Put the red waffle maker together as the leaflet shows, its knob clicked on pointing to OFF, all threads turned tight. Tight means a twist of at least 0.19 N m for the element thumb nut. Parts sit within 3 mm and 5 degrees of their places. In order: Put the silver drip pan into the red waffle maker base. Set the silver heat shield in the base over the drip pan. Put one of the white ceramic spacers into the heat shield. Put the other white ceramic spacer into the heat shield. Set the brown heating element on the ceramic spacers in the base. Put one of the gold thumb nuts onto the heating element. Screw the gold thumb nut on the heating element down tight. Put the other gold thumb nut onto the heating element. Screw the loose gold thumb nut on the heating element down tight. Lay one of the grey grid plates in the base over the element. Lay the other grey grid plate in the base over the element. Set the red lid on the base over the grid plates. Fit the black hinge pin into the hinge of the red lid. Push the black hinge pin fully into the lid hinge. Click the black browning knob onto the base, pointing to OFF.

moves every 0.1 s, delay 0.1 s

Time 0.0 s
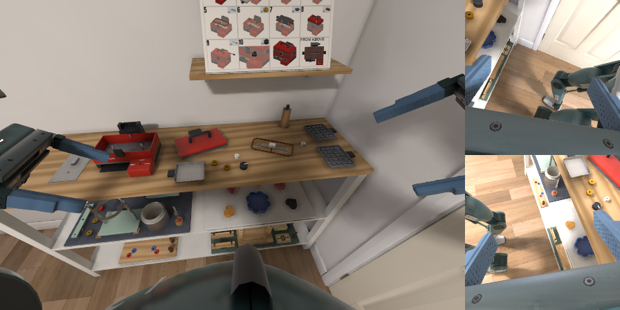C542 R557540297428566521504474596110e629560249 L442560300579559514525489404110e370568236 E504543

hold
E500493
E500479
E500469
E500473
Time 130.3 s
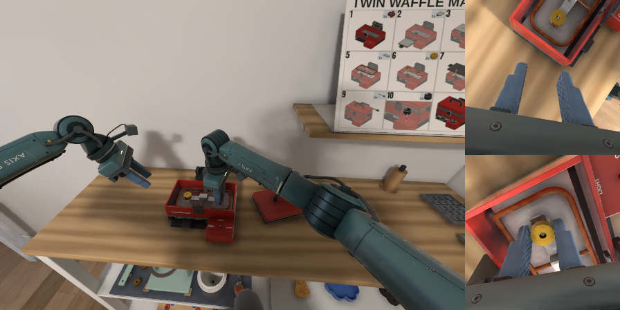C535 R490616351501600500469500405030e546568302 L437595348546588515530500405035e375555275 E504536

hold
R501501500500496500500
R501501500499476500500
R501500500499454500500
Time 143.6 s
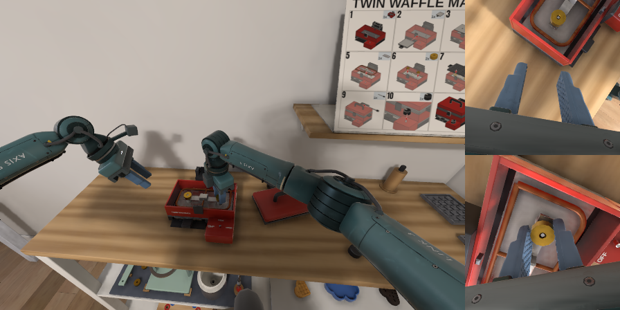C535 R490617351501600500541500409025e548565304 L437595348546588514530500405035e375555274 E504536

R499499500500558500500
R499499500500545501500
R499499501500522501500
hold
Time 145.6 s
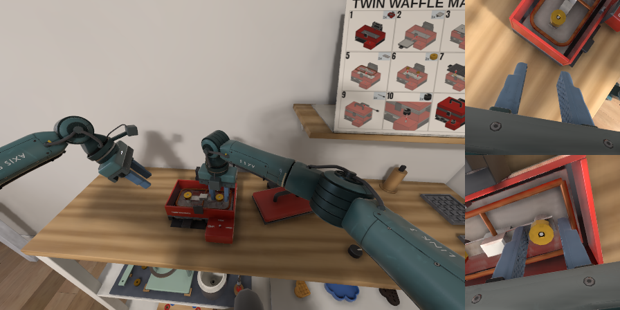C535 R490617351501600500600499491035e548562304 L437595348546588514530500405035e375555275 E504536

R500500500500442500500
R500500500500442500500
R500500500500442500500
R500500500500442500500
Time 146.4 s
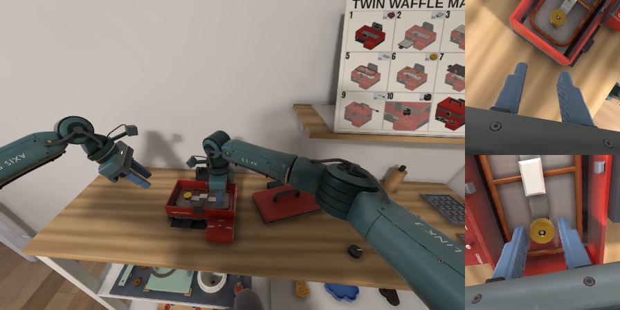C535 R490617351500600500480500598035e550559305 L437595348546588515530500405035e375555275 E504536

R500500500500466500500
hold
hold
R500500500500500500500
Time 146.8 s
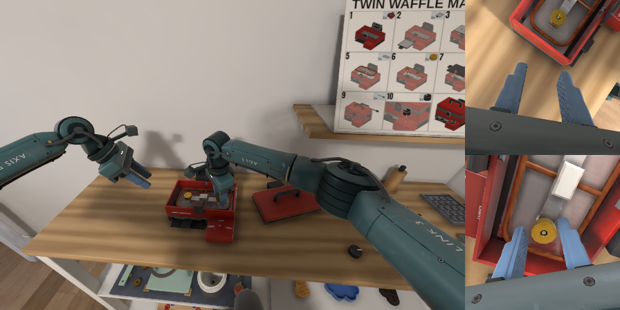C535 R490617351500600500452500588035e550558306 L437596348546588514530500405035e375555275 E504536

hold
R500500500500500500488
hold
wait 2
R500500499500504500500
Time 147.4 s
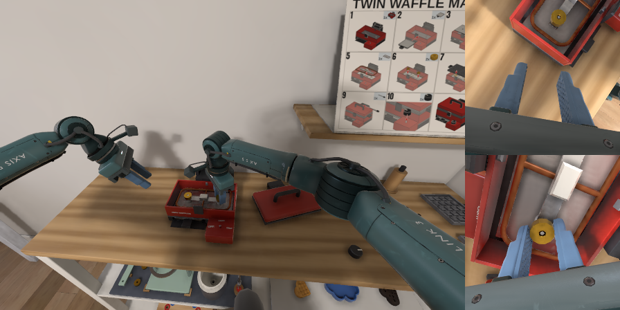C535 R490617351500600500452500588026e550558305 L437596348546588514530500405035e375555274 E504536

R500500499499522500500
R499499499499541500500
R499499499500550500500
R498499500500552500500
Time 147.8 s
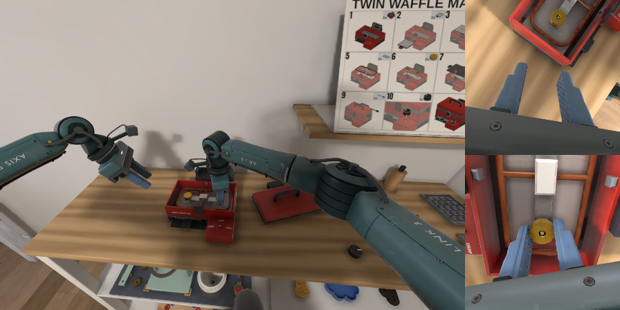C535 R490617351500600500492500600026e549559305 L437596348546588514530500405035e375555274 E504536

R498499500500552500500
R498499500500551501500
R498499500500551501500
R498499501501552501500
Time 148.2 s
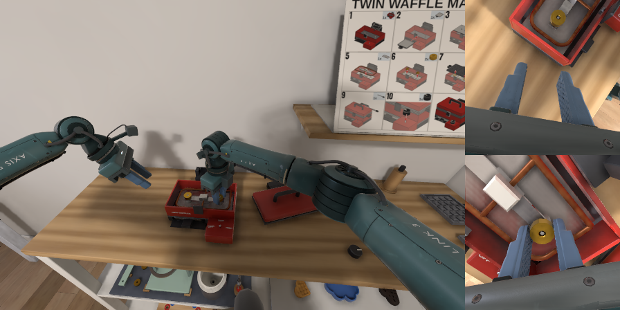C535 R490617351500600499564500577026e549560305 L437596348546588514530500405035e375555275 E504536

R498499501501552500500e498507498
R498499501500548501500
R499499501500530501500
hold
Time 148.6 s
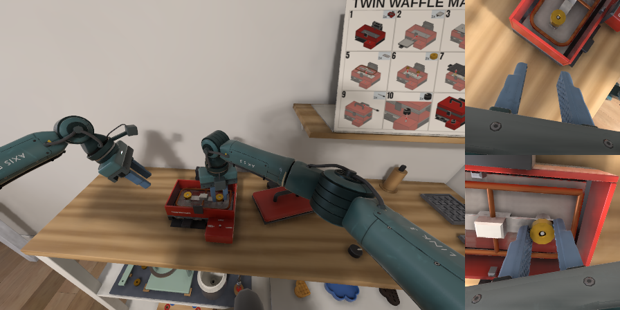C535 R490617351500600499599500512026e548562305 L437595348546588514530500405035e375555275 E504536

R499499501
R499499501501500500500
hold
hold
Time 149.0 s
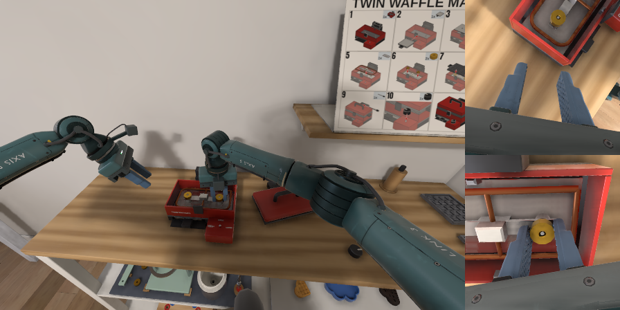C535 R490617351501600500599500511026e548562305 L437595348546588515530500405035e375555275 E504536

R499499501500499500490
R499499501500499500490
R499499501500500500490
hold
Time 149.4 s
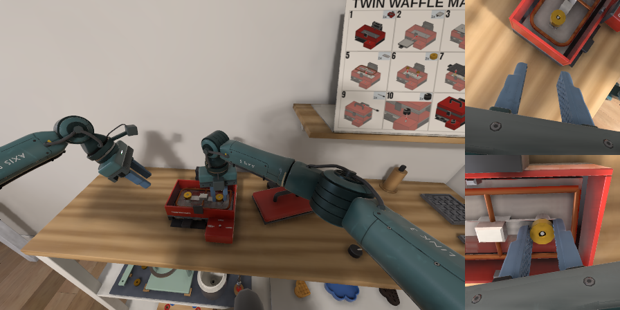C535 R490617351501600500599499511025e548562305 L437595348546588515530500405035e375555275 E504536

R499499501501502500500
R499499501501513500500
R499499501500525501500
R499499501500528501500
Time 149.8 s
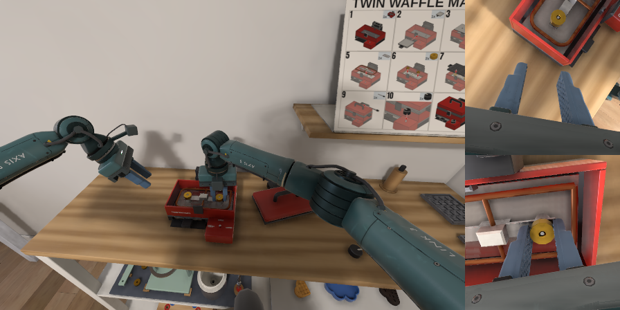C535 R490617351501600500600499496025e548562304 L437595348546588514530500405035e375555275 E504536

R499499501501526500500
R499499501501523500500
R499499501500519501500
R500500500500496500500
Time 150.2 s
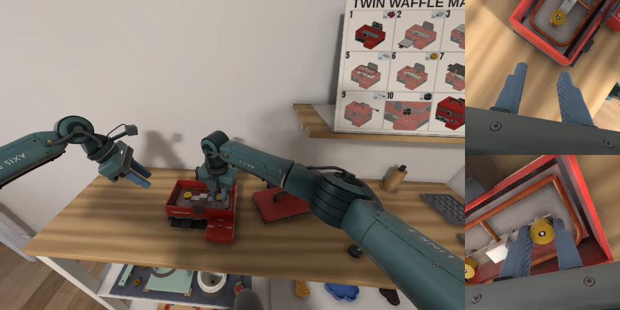C535 R490617351501600500592499460025e548563304 L437595348546588514530500405035e375555275 E504536

hold
hold
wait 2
R500500500500503500500
R500500500500507500500
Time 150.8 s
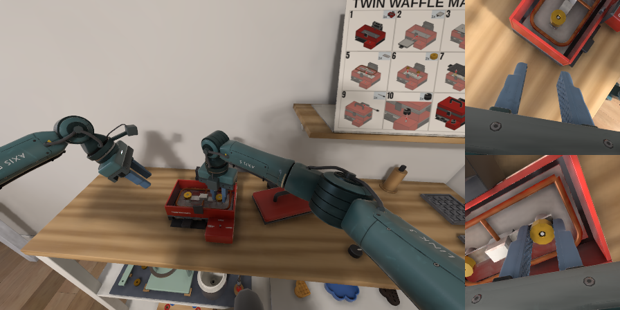C535 R490617351501600500594499466025e548563304 L437595348546588514530500405035e375555275 E504536

R500500500500510500500
R500500500500510500500
R500500500500506500500
hold
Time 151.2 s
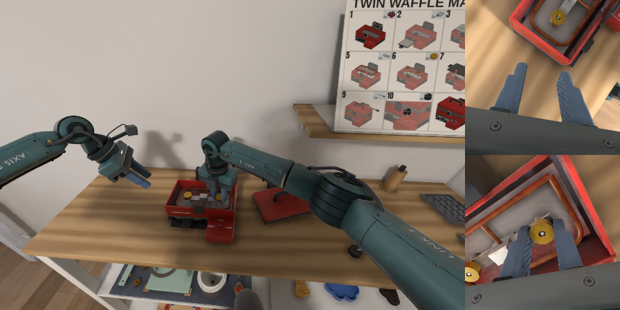C535 R490617351501600500590499456025e548563304 L437595348546588514530500405035e375555275 E504536

hold
R500500500500504500500
R500500500500507500500
R500500500500508500500
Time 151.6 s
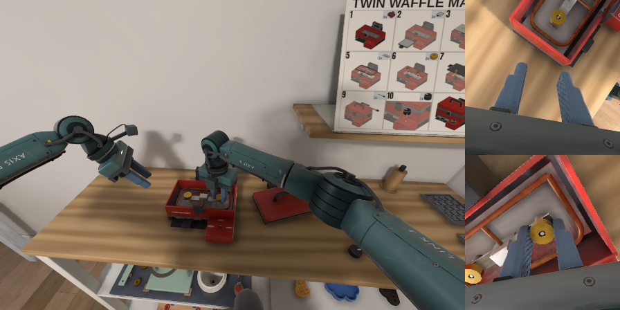C535 R490617351501600500587499451025e548563304 L437595348546588514530500405035e375555275 E504536

R500500500500507500500
R500500500500504500500
hold
hold
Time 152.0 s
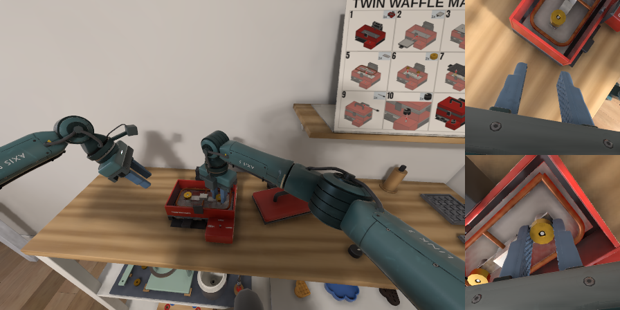C535 R490617351501600500584499445025e548563304 L437595348546588514530500405035e375555275 E504536

R500500500500504500500
R500500500500508500500
R500500501500510500500
R500500501500509500500
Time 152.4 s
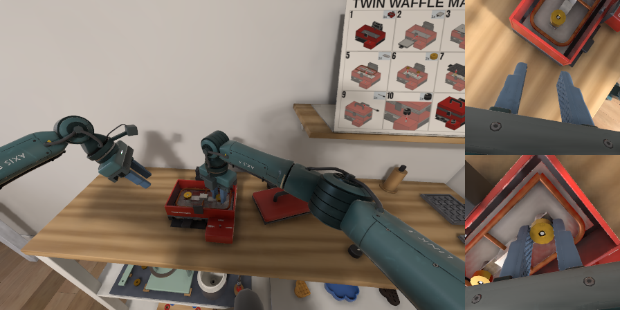C535 R490617351501600500581499441025e548564304 L437595348546588514530500405035e375555275 E504536

R500500500500506500500
hold
hold
R500500500500501500527
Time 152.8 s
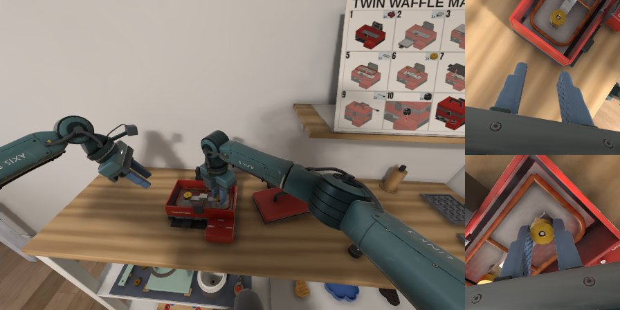C535 R490617351501600500576499435025e548564304 L437595348546588514530500405035e375555275 E504536

hold
hold
hold
hold
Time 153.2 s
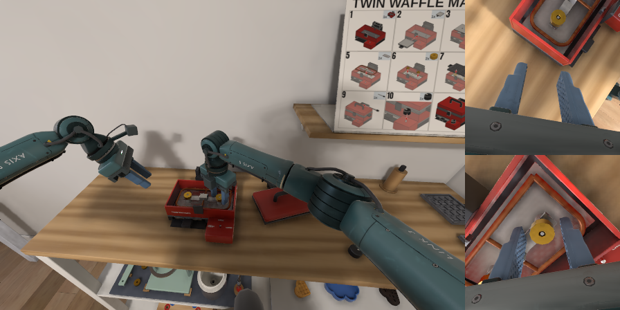C535 R490617351501600500575499434044e548564304 L437595348546588514530500405035e375555275 E504536

hold
R500498500
R501486497500500499500
R505474491500501498500
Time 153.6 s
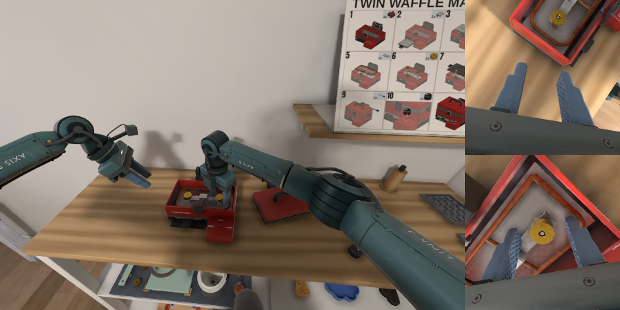C535 R490617351501600500575499434052e548564304 L437595348546588514530500405035e375555275 E504536

R520472481500505496500
R537477474500510494500
R551485476500511493500e550485502
R558493481500510494500e557475499
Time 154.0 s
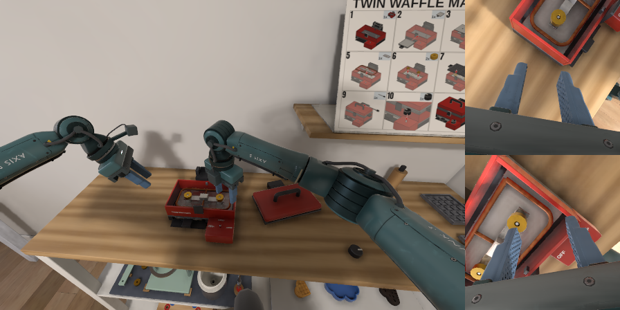C535 R498606343507600500570495428052e558561305 L437595348546588514530500405035e375555275 E504536

R561499485499509494500e555481493
R561502488499508495500e550491488
R562503490500508495500
R561503491500508495500
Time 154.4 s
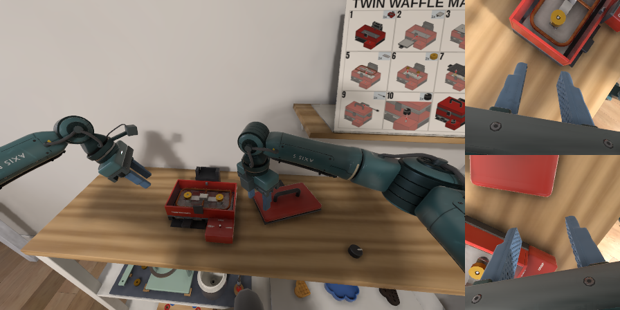C535 R524604337515599499559491420052e582554302 L437595348546588514530500405035e375555275 E504536

R561504492500507495500
R561504492500507495500
R560504491500507495500
R560503491501507495500
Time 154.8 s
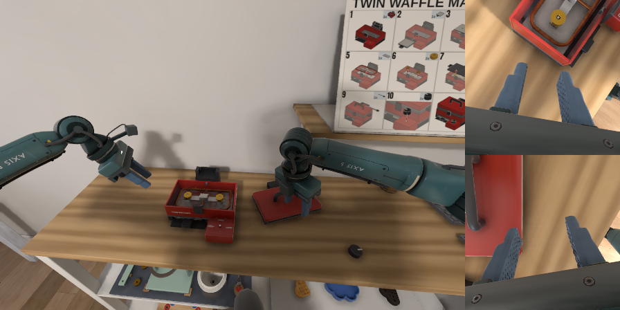C535 R551605333522598498548488413052e601553292 L437595348546588514530500405035e375555275 E504536

R561503492501507495500
R560503492501507495500
R560503492502507495500
R560503491502507495500
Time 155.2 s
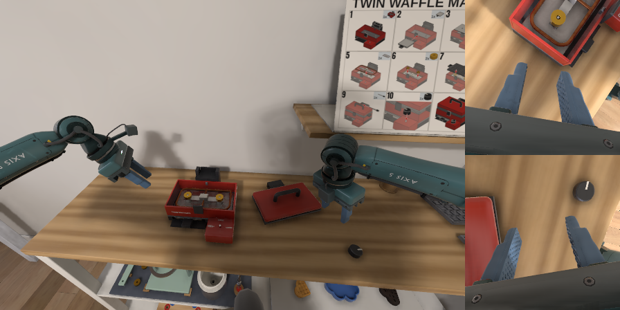C535 R577607328528596497538486408052e616552279 L437595348546588514530500405035e375555275 E504536

R560503492502507495500
R560503492502507494500
R560503492502507494500e515494471
R560503492502507495500e513493472
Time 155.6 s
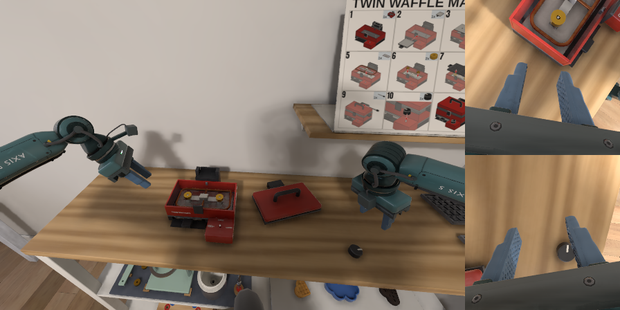C535 R607608324536593496525486404052e627549261 L437595348546588514530500405035e375555275 E504536

R560503492502507495500
R560503492503507495500
R560503492503506495500
R560502492503506495500
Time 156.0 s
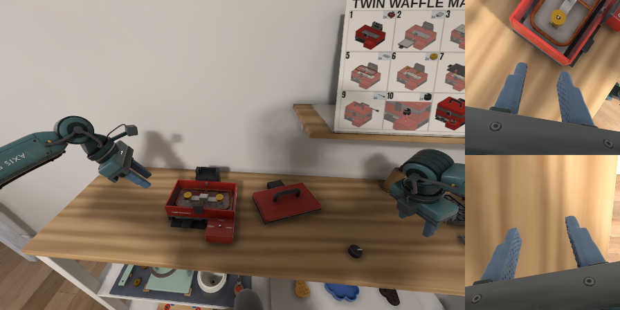C535 R631610320542591495515488402052e631548252 L437595348546588514530500405035e375555275 E504536

R560502492503506495500
R560502491503506495500
R560502491503506495500
R560502491503505495500
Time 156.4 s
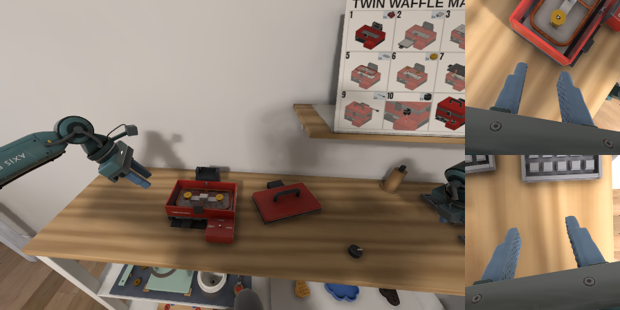C535 R657611316548588495505491400052e632548245 L437595348546588515530500405035e375555275 E504536

R559501491503504496500
R559502491503505496500
R559503491503505496500
R555505492503503496500
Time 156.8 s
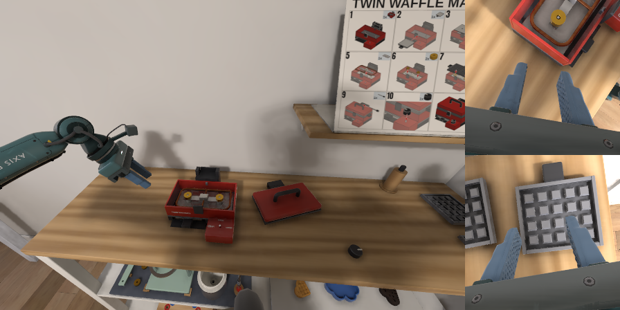C535 R684612311552585494496495400052e633548245 L437595348546588515530500405035e375555275 E504536

R541512494503502497500
R523517498502501498500
R510512500
hold
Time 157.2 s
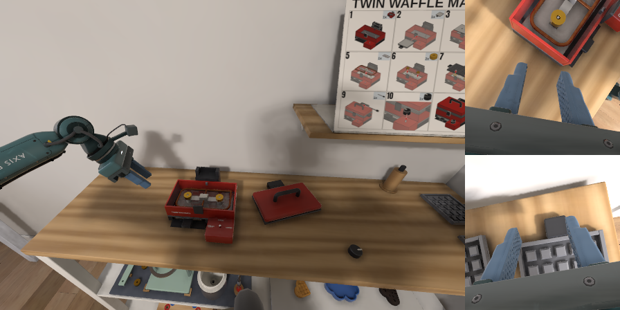C535 R702616308555583495492499400052e631552251 L437595348546588515530500405035e375555275 E504536

R499501501
hold
R499503499
R499512493500502500500
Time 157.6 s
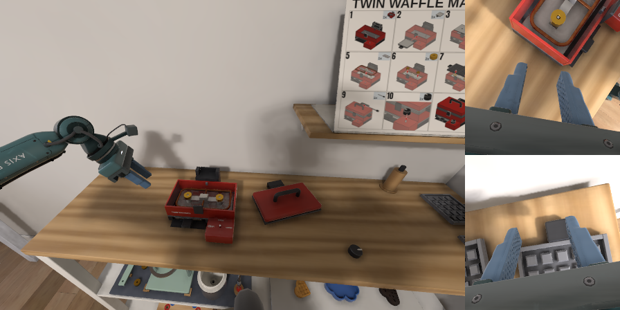C535 R703617308556583495492499400052e631553251 L437595348546588515530500405035e375555275 E504536

R500522487501503500500
R502525490
R504522496
R502513500
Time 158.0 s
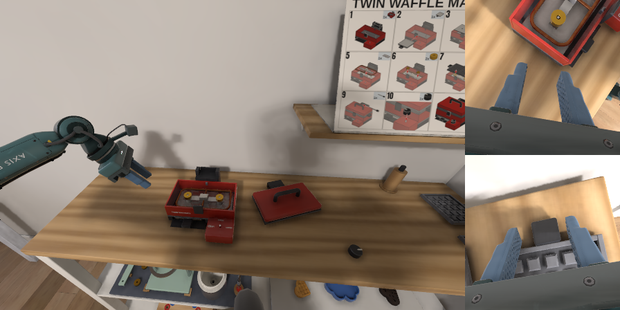C535 R703625304556583494490500401052e630555250 L437595349546588515530500405035e375555275 E504536

hold
R500500500
hold
R500500500500500500460
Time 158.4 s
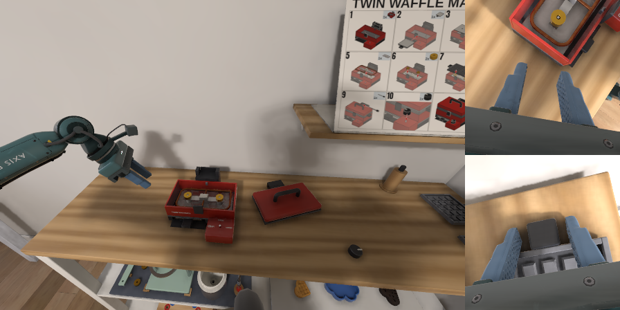C535 R704628304556583494490500401052e630556252 L437595348546588515530500405035e375555275 E504536

R500500500500500500460
R500500500500500500460
R500500500500500500461
hold
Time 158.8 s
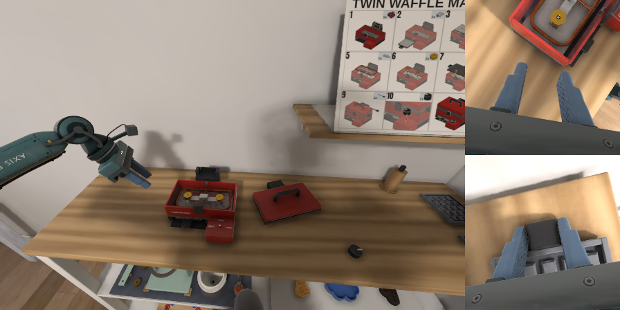C535 R704628304556583494490500401032e630557252 L437595348546588515530500405035e375555275 E504536

hold
R499498501
R495487502
R488477504499498501500
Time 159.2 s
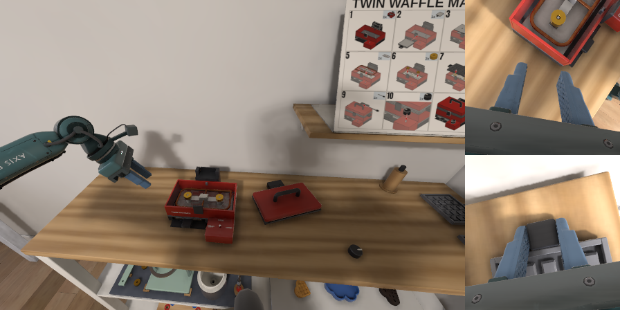C535 R703628304556583494490500400031e630556252 L437595348546588514530500405035e375555275 E504536

R470479508499495503500
R453487514499493504500
R445493516498492504500e504489490
R443495517498492504500
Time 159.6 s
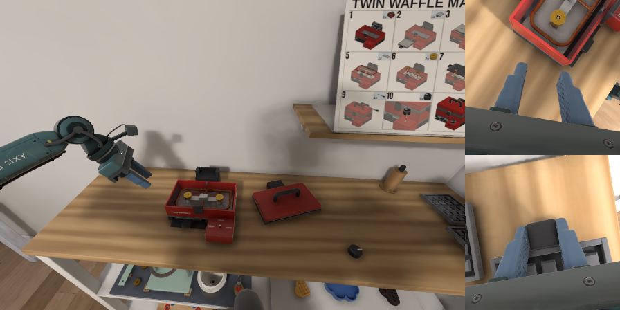C535 R688620309554584498498498400031e632551245 L437595348546588514530500405035e375555275 E504536

R442496517498491504500
R443496516498491504500
R443496517498491504500
R442496518498491504500
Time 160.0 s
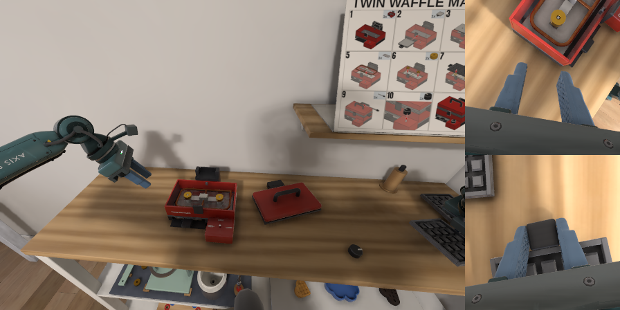C535 R664618317550587502512496401031e633549243 L437595348546588514530500405035e375555275 E504536

R442496518498491504500
R443495518499491504500
R444495517499491503500
R447496516499492503500e493500523
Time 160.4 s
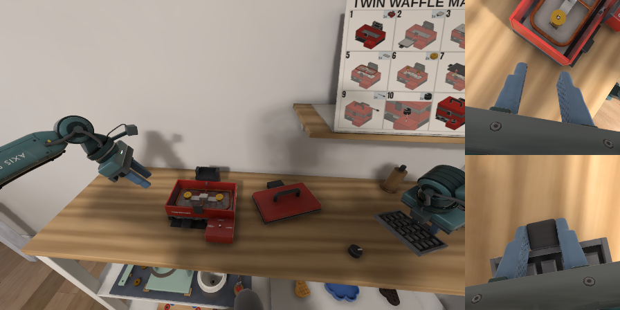C535 R639617325545589507526494404031e631550249 L437595348546588514530500405035e375555275 E504536

R456496513499493503500e493500521
R469497509499495502500
R484499504
R494499501500499501500
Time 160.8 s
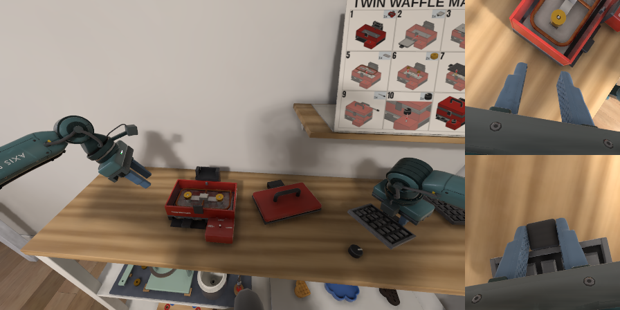C535 R622615330542590510535494407031e629551257 L437595348546588514530500405035e375555275 E504536

R500499500
hold
hold
B499503500
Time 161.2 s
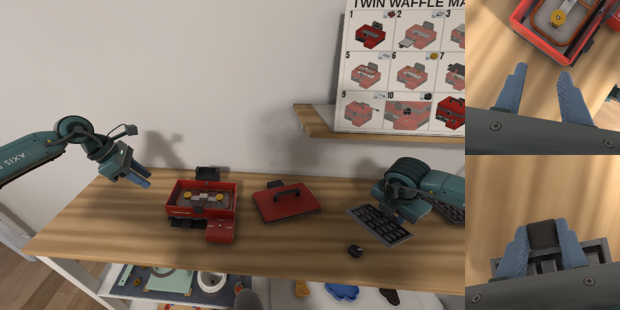C535 R622615330541590510535494407031e629551257 L437595348546588514530500405035e375555275 E504536

B497507500
B494512500
B492516500
B490521500
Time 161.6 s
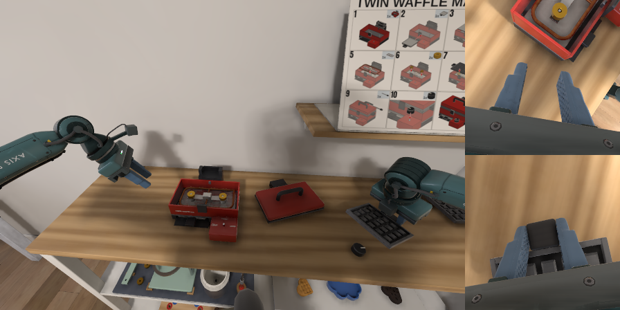C535 R622615330541590510535494407031e629551258 L437595348546588514530500405035e375555275 E504536

B488525500
B486528500
B485531500
B484534500
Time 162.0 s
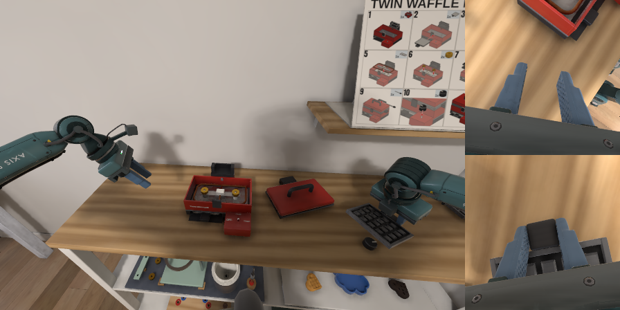C535 R622615330542590510535494407031e630551258 L437595348546588514530500405035e376555275 E504536

B484535500
B483536500
B483536500
B482536500
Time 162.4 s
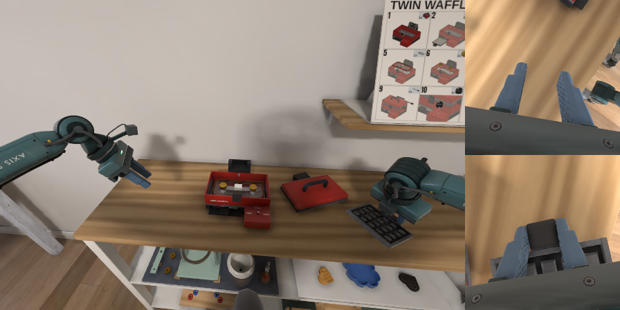C535 R622615330542590510535494407031e631551258 L437595348546588514530500405035e377555275 E504536

B483535500
B484534500
B485531500
B486528500
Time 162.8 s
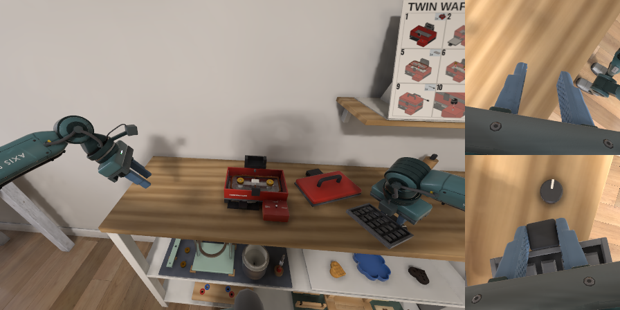C535 R622615330542590510535494407031e631551258 L437595348546588514530500405035e377555275 E504536

B488525500
B490522500
B492517500
B494512500
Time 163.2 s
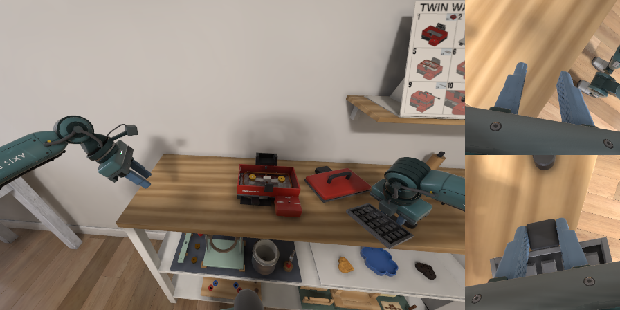C535 R622615330542590510535494407031e629551257 L437595348546588514530500405035e375555275 E504536

B497508500
R500500500
hold
hold
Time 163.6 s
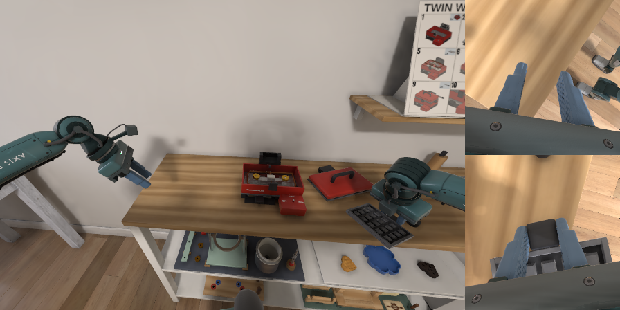C535 R622615330542590510535494407031e629551257 L437595348546588514530500405035e375555274 E504536

hold
hold
hold
hold
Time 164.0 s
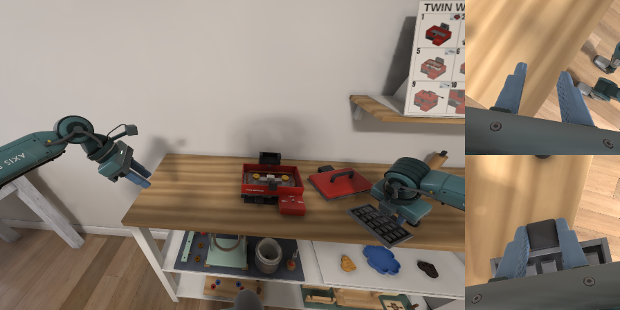C535 R622615330542590510535494407031e629551257 L437595348546588514530500405035e375555275 E504536

R489496508500503500500
R478493517500505499500
R467490526501507498500
R460489530501509498500
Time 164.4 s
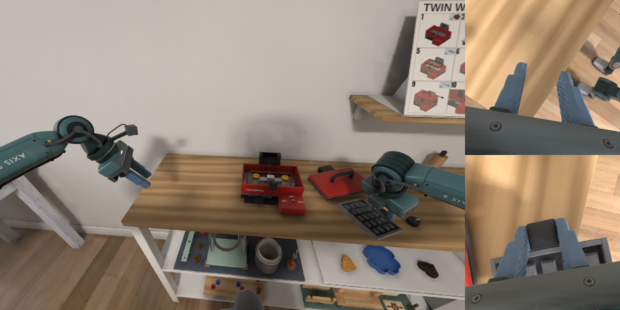C535 R615614335543590508530494405031e626552263 L437595348546588514530500405035e375555275 E504536

R457488532501510497500
R456488533502510497500
R456488533502510497500
R457488533502510497500
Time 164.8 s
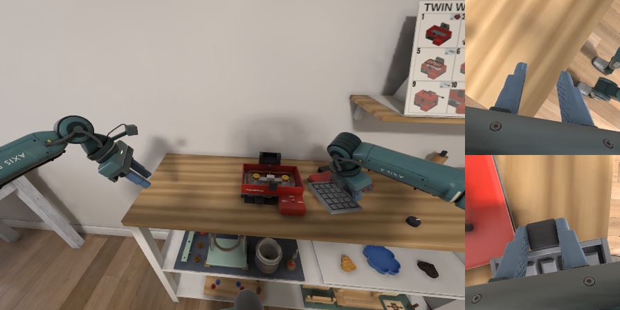C535 R597609350548588503515495401031e612554283 L437595348546588514530500405035e375555275 E504536

R457487534502510497500
R457487533503510497500
R457488532503509496500
R460490531503508496500
